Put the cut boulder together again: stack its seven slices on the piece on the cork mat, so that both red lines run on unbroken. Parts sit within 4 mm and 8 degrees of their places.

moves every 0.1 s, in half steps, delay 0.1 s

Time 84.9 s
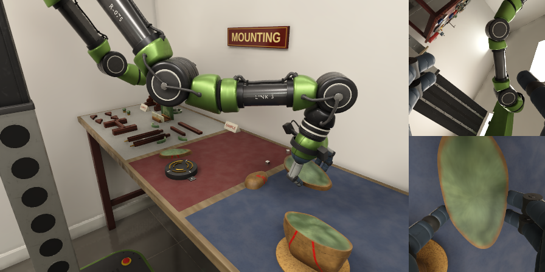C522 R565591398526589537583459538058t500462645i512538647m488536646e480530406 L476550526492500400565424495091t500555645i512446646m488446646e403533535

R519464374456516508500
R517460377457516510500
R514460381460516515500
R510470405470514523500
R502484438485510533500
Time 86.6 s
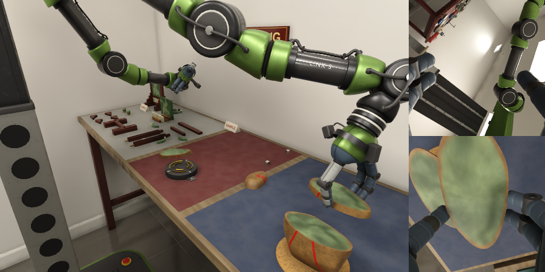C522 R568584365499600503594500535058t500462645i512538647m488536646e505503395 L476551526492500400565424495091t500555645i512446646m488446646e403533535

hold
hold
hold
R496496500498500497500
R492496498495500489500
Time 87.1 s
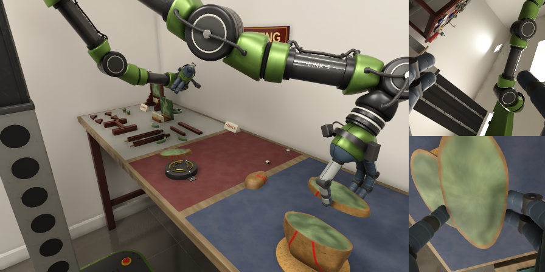C522 R567583365499600503594500535058t500462645i512538647m488536646e504504395 L476551526492500400565424495091t500555645i512446646m488446646e403533535

R486498497493498481500
R477500493493494476500
R462506481496488486500
R452514471500482500500
R455518469504482514500
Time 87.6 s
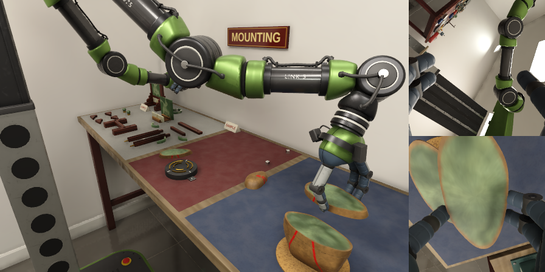C522 R564585363510599500592491539058t500462645i512538647m488536646e493518398 L476550526492500400565424495091t500555645i512446646m488446646e403533535

R464518475505484520500
R471520480503484517500
R475522485504482510500
R478524487501480502500
R481524493500482500500
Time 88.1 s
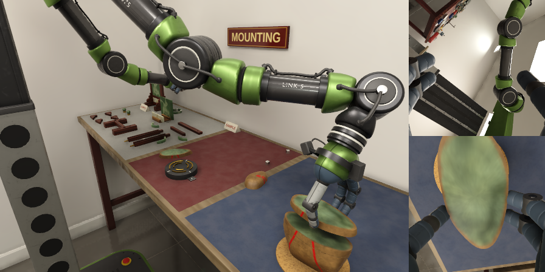C522 R557590358500600503586499551058t500462645i512538647m488536646e492518396 L477551526492500400565424495091t500555645i512446646m488446646e403533535

R488524496
R492524498
R495520499
R497514499
R497506499
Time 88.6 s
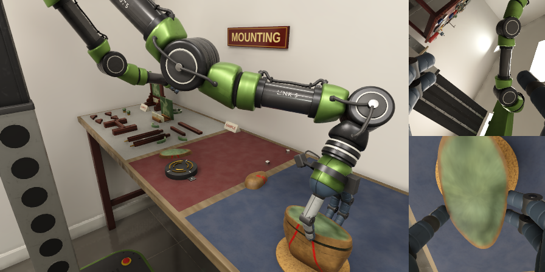C522 R555596357499600503583499556058t500462645i512538647m488536646e491519396 L476550526492500400565424495091t500555645i512446646m488446646e403533535

hold
hold
hold
Rt500512499i500490499m500491499
Rt500501500i500499500m500499500
Rt500499500i500502500m500502500
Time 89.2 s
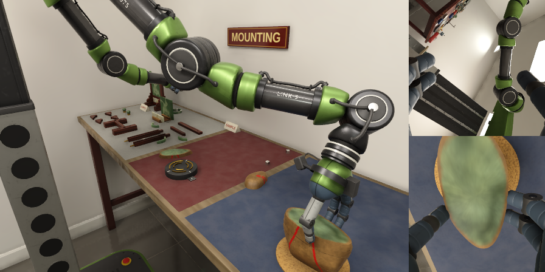C522 R555597357500600503583499556059t500461645i512539647m488536646e492519395 L476550526492500400565424495091t500555645i512446646m488446646e403533535

R497496502t500498500i500503500m500503500
Rt500497500i500504500m500504500
Rt500492500i500507500m500508500
Rt500486500i500513500m500515500
Ri500510500
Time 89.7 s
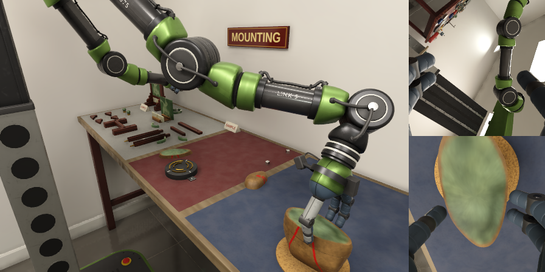C522 R555596357500600503583499556072t500455645i512545647m488543647e492519395 L476550526492500400565424495091t500555645i512446646m488446646e403533535

R497498499t500493500
hold
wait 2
R496492500
R497480502
R498466504498502497500
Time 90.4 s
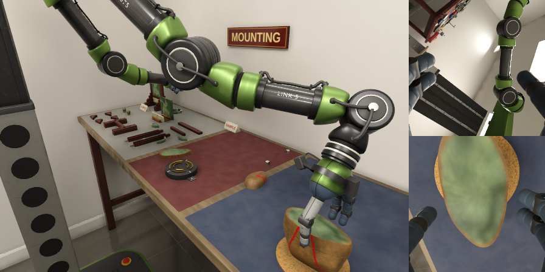C522 R555596357500600503583499556091t500445645i512553647m488554647e492519395 L476550526492500400565424495091t500555645i512446646m488446646e403533535

R500450507496504490500
R498448513492508484500
R496456521489514474500
R491468531487518468500
R485474537487522463500
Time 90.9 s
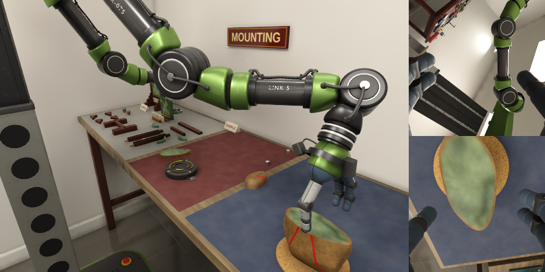C522 R556588359508600499585494553091t500445645i512553647m488554647e485525399 L476550526492500400565424495091t500555645i512446646m488446646e403533535

R481474542488524461500
R474474546489526460500
R469474549492526460500
R463474555495528461500
R459476560499530463500
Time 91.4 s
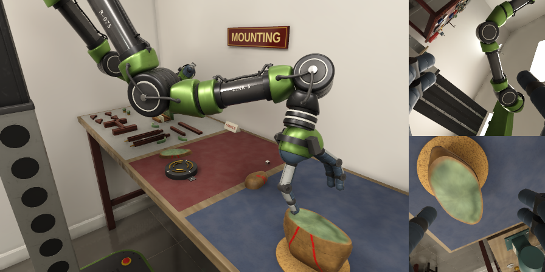C522 R553583367534593486588473539091t500445645i512553647m488554647e467537408 L476550526492500400565424495091t500555645i512446646m488446646e403533535

R455480568501532464500
R452486574506534468500
R447494579510536470500
R444504585513538476500
R441514592516540481500
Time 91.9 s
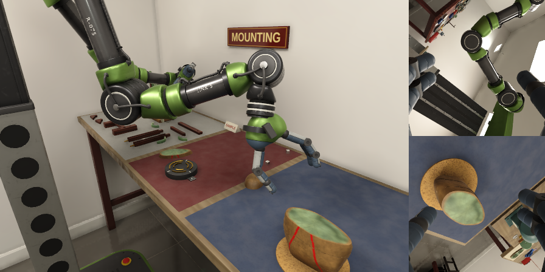C522 R543579384553581476585449514091t500445645i512553647m488554647e444544417 L476550526492500400565424495091t500555645i512446646m488446646e403533535

R437522597521540485500
R430528601524542490500
R424532602525542494500
R420534603523542500500
R415534603524540504500
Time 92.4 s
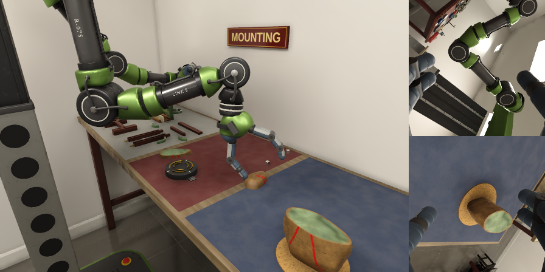C522 R531583403553580471579441484091t500445645i512553647m488554647e431545419 L476550526492500400565424495091t500555645i512446646m488446646e403533535

R414534604523540507500
R414532604523540507500
R414530604522540510500
R416528608522538510500
R420526610522540510500
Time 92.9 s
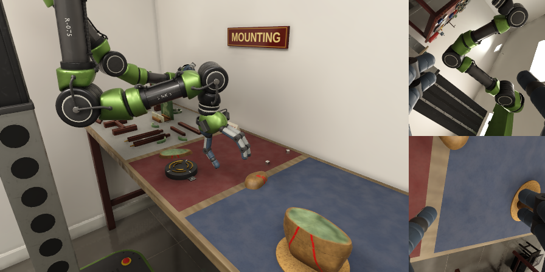C522 R513591425541586470572449452091t500445645i512553647m488554647e419544417 L476550526492500400565424495091t500555645i512446646m488446646e403533535

R427524615522540510500
R432524619525540510500
R437524623525540510500
R442524624525540510500
R446522627524538513500
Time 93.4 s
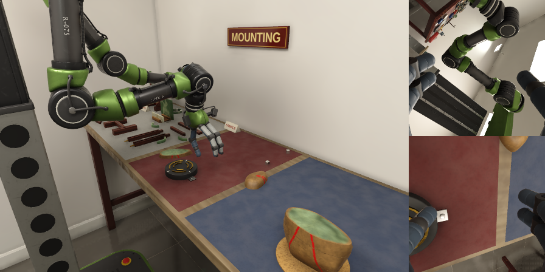C522 R498596450526593475556464426091t500445645i512553647m488554647e416544412 L476550526492500400565424495091t500555645i512446646m488446646e403533535

R452520628524536513500
R453520630523536514500
R453518630524534516500
R454516629524532516500
R455514621522530517500
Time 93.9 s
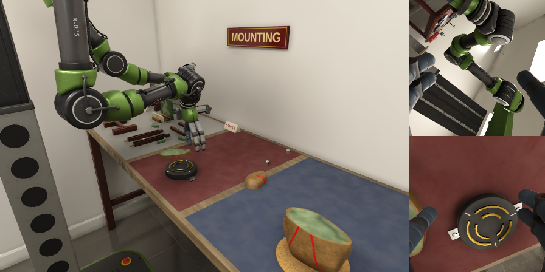C522 R486601477511598484536481409091t500445645i512553647m488554647e422544412 L476550526492500400565424495091t500555645i512446646m488446646e403533535

R460514607518526515500
R466516582515520512500
R478514553511512507500
R488508526
hold
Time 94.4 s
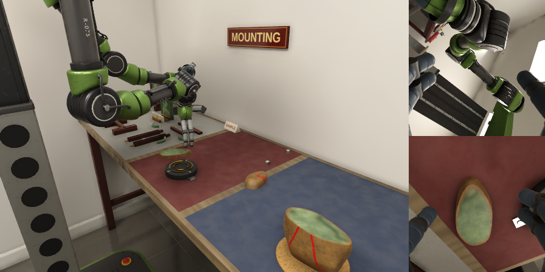C522 R478605499499600496520496402091t500445645i512553647m488554647e428545416 L476551526492500400565424495091t500555645i512446646m488446646e403533535

R499500503
hold
hold
R499500498500502500500
hold
R491498496t500503500i500499500m500498500
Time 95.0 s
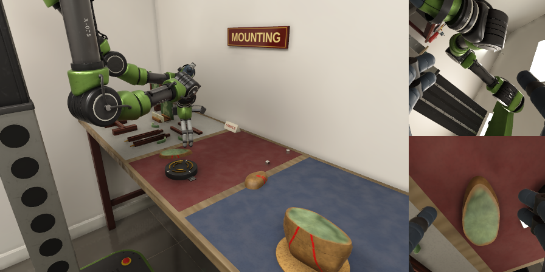C522 R478605500499600497520497402091t500445645i512553647m488554647e428545416 L476550526492500400565424495091t500555645i512446646m488446646e403533535

R478496495t500511500i500493500m500492500
R460500489502502499500t500503500i500498500m500498500
R442508482502504499500t500512500i500491500m500490500
R436524480503506498500t500497500i500501500m500501500
R446540484503508498500i500501500m500501500
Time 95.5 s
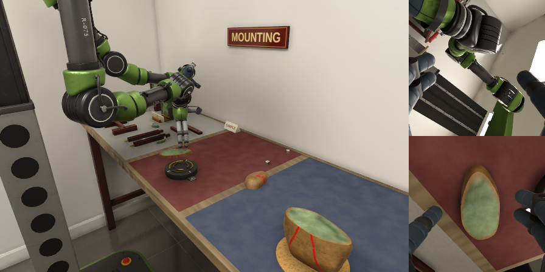C522 R472606498499600497518497402078t500453645i512549647m488548647e426545412 L476551526492500400565424495091t500555645i512446646m488446646e403533535

R463548490
R480550494
R491542496m500501500
R496532498
R497520499
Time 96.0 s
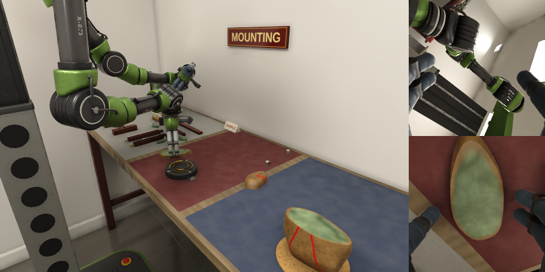C522 R465615496500600498515498401083t500449645i512549647m488549647e423544407 L476550526492500400565424495091t500555645i512446646m488446646e403533535

hold
hold
R499500498
hold
hold
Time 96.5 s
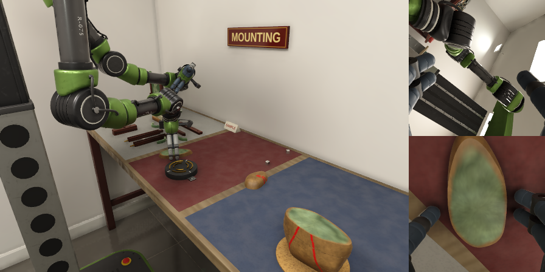C522 R465617496500600499515499401083t500449645i512549647m488549647e423544407 L476550526492500400565424495091t500555645i512446646m488446646e403533535

hold
Rt500505500i500497500m500496500
Rt500512500i500489500m500488500
Rt500513500i500489500m500488500
Rt500512500i500489500m500488500
Rt500512500i500488500m500488500
Rt500501500i500499500m500499500
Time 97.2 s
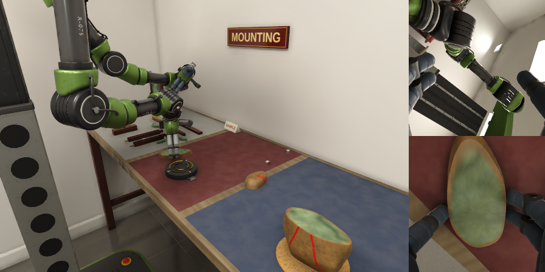C522 R465617496500600499515499401060t500461645i512539647m488538647e423544407 L476550526492500400565424495091t500555645i512446646m488446646e403533535

Rt500509499i500495499m500494499
Rt500518496i500488497m500488497
R499500498t500525494i500482496m500482496
R499490498i500483497
R501474497500502500500t500524494i500481496m500481496
R506452491500504500500
R518436480498508501500
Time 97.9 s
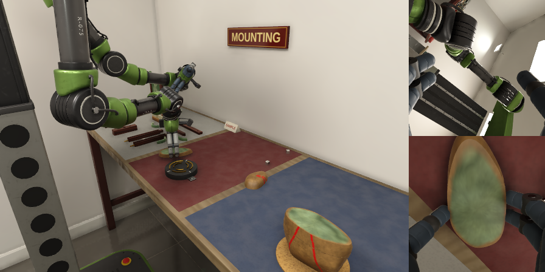C522 R465615496500600499514499401057t500463645i512538646m488537646e423544407 L476551526492500400565424495091t500555645i512446646m488446646e403533535

R539436453497514502500
R560446426496522505500
R572460402495530508500
R575470389494534509500
R574476380494536509500
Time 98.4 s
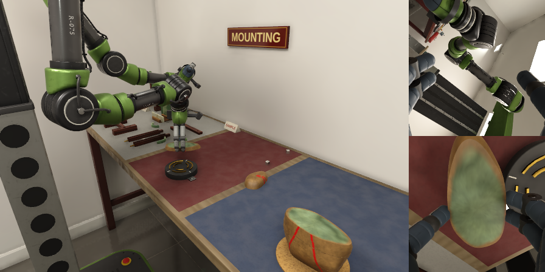C522 R475604483496600497500497400057t500463645i512538646m488537646e418543405 L476550526492500400565424495091t500555645i512446646m488446646e403533535

R571478375495538508500
R565478372498538508500
R562478371500538507500
R561476369500538507500
R558476369500538504500
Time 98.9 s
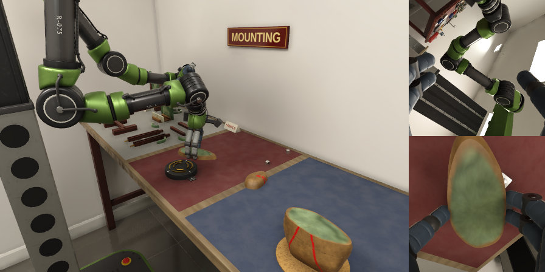C522 R490600457488599498473495404057t500463645i512538646m488537646e410543411 L476550526492500400565424495091t500555645i512446646m488446646e403533535

R557474367502538503500
R554472366503538501500
R554470366503538501500
R552468367503538498500
R554468366502536496500
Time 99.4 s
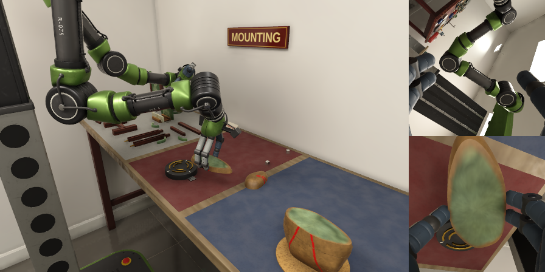C522 R502594429486599505447497415057t500463645i512538646m488537646e413544421 L476550526492500400565424495091t500555645i512446646m488446646e403533535

R554468366500536496500
R554470366499536494500
R555470368497534495500
R556472370496534493500
R559472370494532494500
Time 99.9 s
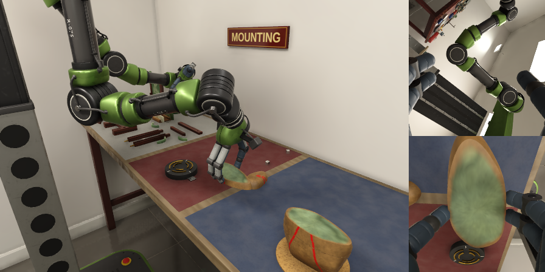C522 R513588401491599509427500432057t500463645i512538646m488537646e426545421 L476550526492500400565424495091t500555645i512446646m488446646e403533535

R560474372494530494500
R562476371492530495500
R563478373490528495500
R561478374490528495500
R560478379490524495500
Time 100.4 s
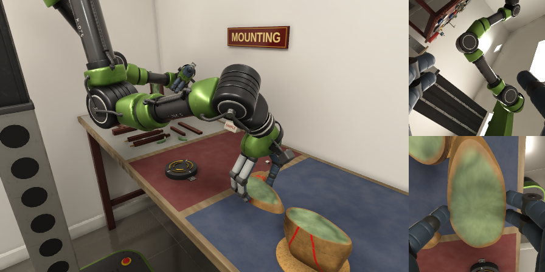C522 R527584374497600506414500449057t500463645i512538646m488537646e442544411 L476550526492500400565424495091t500555645i512446646m488446646e403533535

R554480385488522496500
R543492408489518497500
R529502436492514498500
R514506466
hold
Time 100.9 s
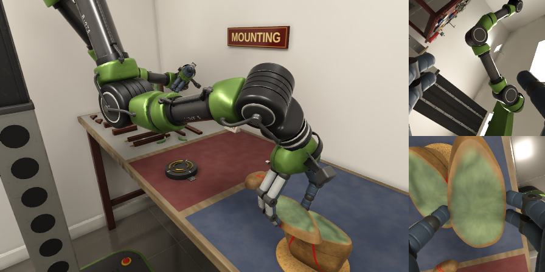C522 R537583353499600500407499462057t500463645i512538646m488537646e454540400 L476550526492500400565424495091t500555645i512446646m488446646e403533535

R500498496
R497496499
hold
hold
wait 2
R498498501
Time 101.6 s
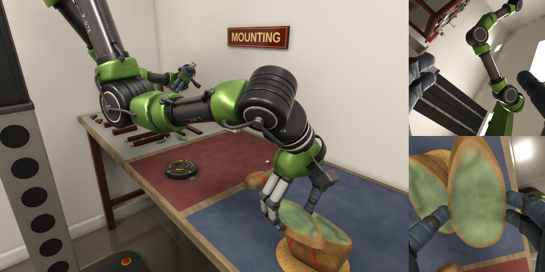C522 R538583352499600499407499463057t500463645i512538646m488537646e455540399 L476550526492500400565424495091t500555645i512446646m488446646e403533535

hold
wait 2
R511498510500496500500
R527500521500492500500
R547504535500484500500
R557508543500480500500
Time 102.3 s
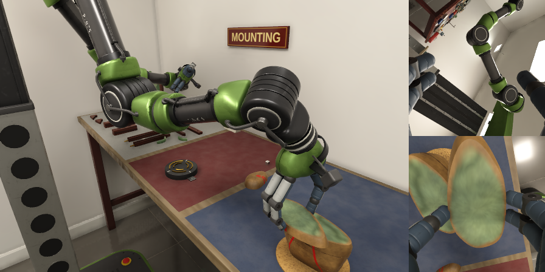C522 R540584353499600499408499461057t500463645i512538646m488537646e456539399 L476550526492500400565424495091t500555645i512446646m488446646e403533535

R556514541500476500500
R545518536498474501500
R531520523500476500500
R517522516500478500500 L496498500
R508524509
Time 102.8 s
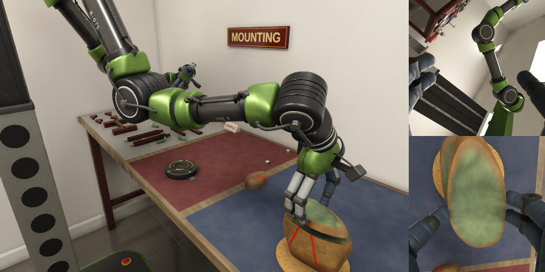C522 R551588361498600498416497446057t500463645i512538646m488537646e464537398 L476551526492500400565424495091t500555645i512446646m488446646e403533535

R503526505499492498500
R501522502
R498516501
R498508501500500500500
hold
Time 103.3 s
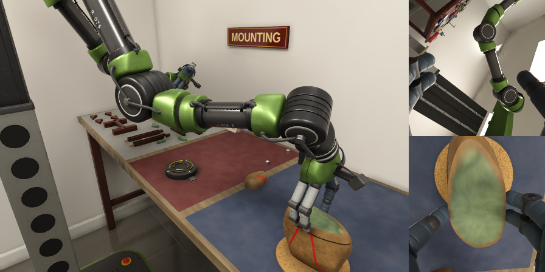C522 R552593362499600498419498441057t500463645i512538646m488537646e465536398 L476550526492500400565424495091t500555645i512446646m488446646e403533535

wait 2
R496500500t500512498i500490499m500490499
Rt500501500i500500501m500500501
Rt500499500i500501500m500501500
Rt500498500i500502500m500502500
Rt500497500i500503500m500503500
Rt500492500i500508499m500508499
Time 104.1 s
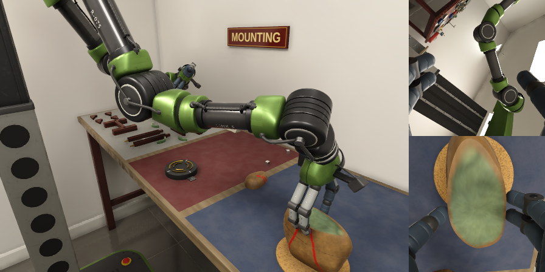C522 R552594362498600498419498441063t500460645i512540647m488540647e465536398 L476550526492500400565424495091t500555645i512446646m488446646e403533535

Rt500483501i500514500m500514500
Rt500487501
Rt500493500i500507500
hold
R498492501
R498480501
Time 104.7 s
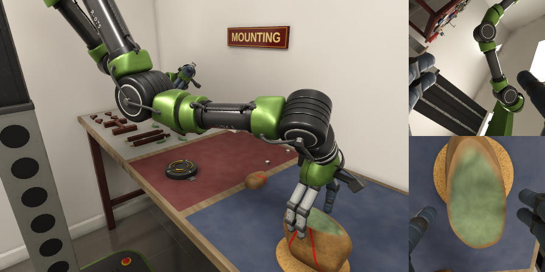C522 R552594362498600498419498441091t500445646i512554647m488553647e465536398 L476550526492500400565424495091t500555645i512446646m488446646e403533535

R499462505500498500500
R501444513500492500500
R501440532498482501500
R505450553497470502500
R504466572498460504500
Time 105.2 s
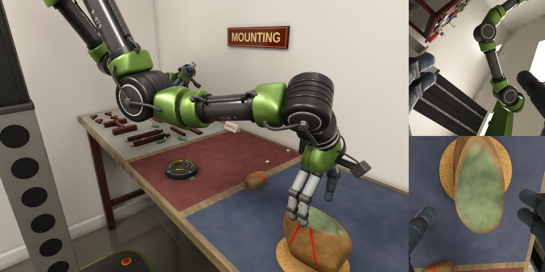C522 R553586364498600498422497437092t500445645i512554647m488554647e466536398 L476550526492500400565424495091t500555645i512446646m488446646e403533535

R503480582498454504500
R501486586499452503500
R499492587501452502500
R495494588501452502500
R493496589503452501500
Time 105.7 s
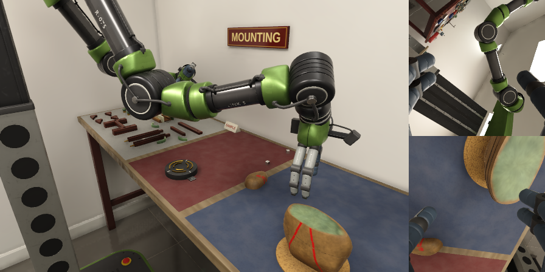C522 R554582380498600495446494416092t500445645i512554647m488554647e467536403 L476550526492500400565424495091t500555645i512446646m488446646e403533535

R489498589505452501500
R487502590507452500500
R485506591507450500500
R483512590506450499500
R481518589506452499500
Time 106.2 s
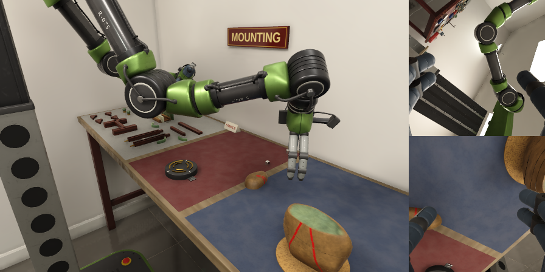C522 R552582400499600497479497402092t500445645i512554647m488554647e467537408 L476550526492500400565424495091t500555645i512446646m488446646e403533535

R482522586505452497500
R485526582504452495500
R486528581501452495500
R488530580501452495500
R489530577499452494500
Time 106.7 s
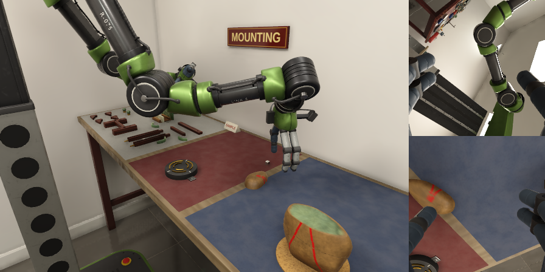C522 R550587418502600500515500401092t500445645i512554647m488554647e466538414 L476550526492500400565424495091t500555645i512446646m488446646e403533535

R488530576499452494500
R488528576499452494500
R487530574499452494500
R485528572499450494500
R483530571497452495500
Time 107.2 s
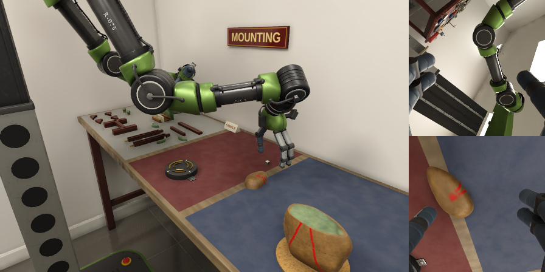C522 R548594434506600500549497413092t500445645i512554647m488554647e466538419 L476550526492500400565424495091t500555645i512446646m488446646e403533535

R483528569498454497500
R483528557499460498500
R487526543498468501500
R489520528499480503500
hold
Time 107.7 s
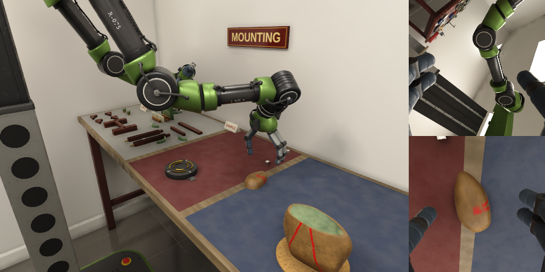C522 R545600448508600500574494433092t500445645i512554647m488554647e468537424 L476550526492500400565424495091t500555645i512446646m488446646e403533535

R495504503501496502500
hold
R497498499
hold
R497498499t500503500i500497500m500497500
R489504490499500498500t500506500i500496500
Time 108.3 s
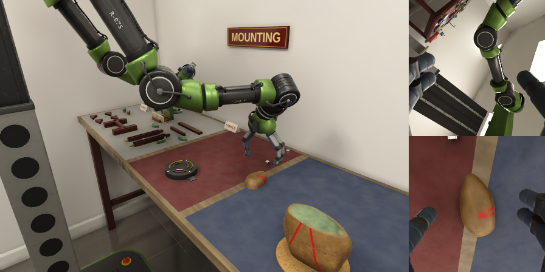C522 R544602449507600501577496436092t500445645i512554647m488554647e469537425 L476550526492500400565424495091t500555645i512446646m488446646e403533535

R482512478t500503500i500497500
R473526467498498501500t500507500i500495500m500495500
R468540463499498505500t500499500i500499500m500499500
R473552467498496508500
R479558478497496511500
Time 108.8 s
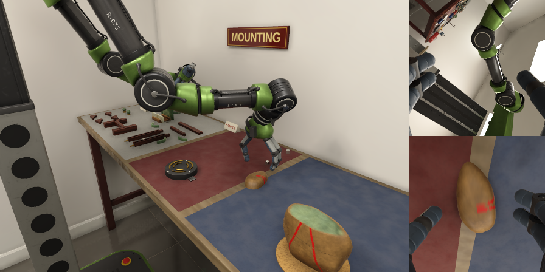C522 R541606445506600500578496437080t500451645i512549647m488549647e466538423 L476550526492500400565424495091t500555645i512446646m488446646e403533535

R489554486i500501500
R494546494
R496534498
R495524499
hold
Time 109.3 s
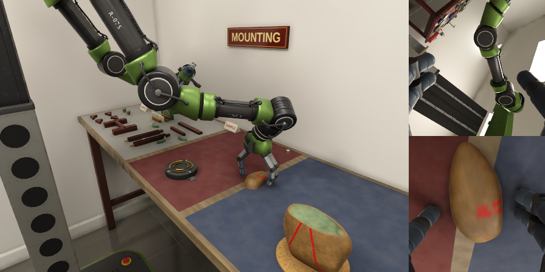C522 R539617442501600499579499438084t500448645i512550647m488550647e469537423 L476551526492500400565424495091t500555645i512446646m488446646e403533535

Ri500501500m500501500
R497512499
hold
hold
Rt500500501
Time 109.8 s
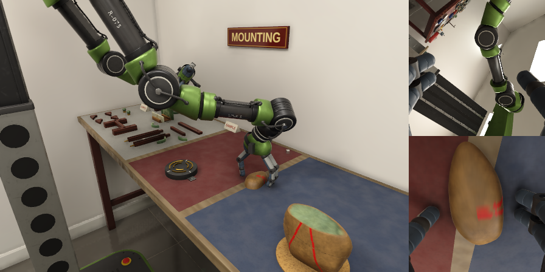C522 R539617442501600499579499438084t500448645i512550647m488550646e470537423 L476550526492500400565424495091t500555645i512446646m488446646e403533535

Rt500510501i500492500m500492500
Rt500513500i500488500m500488500
Ri500488500
Rt500513500i500488500m500487500
Rt500513500i500488500m500488500
Rt500513500i500488500m500488500
